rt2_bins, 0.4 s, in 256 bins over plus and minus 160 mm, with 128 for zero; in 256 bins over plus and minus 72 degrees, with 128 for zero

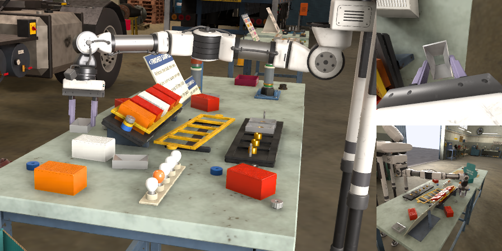R 904 254 52, -3 18 -98, 98 18 0, 49. Base. Camera 303 1583 427, 21 -95 -25, -97 -22 4

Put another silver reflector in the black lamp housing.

0 93 127 188 128 127 148 150 128 128 128
